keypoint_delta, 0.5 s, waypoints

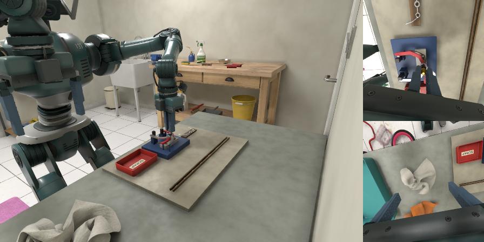R -262 147 409, 0 100 0, 56 0 83, 110. L -51 316 730, 0 100 0, 63 0 -78, 12. Base. Camera 413, -1 37 93, 100 3 0

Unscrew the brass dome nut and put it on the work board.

R500500500 L500488499497500503504500496 B500500500
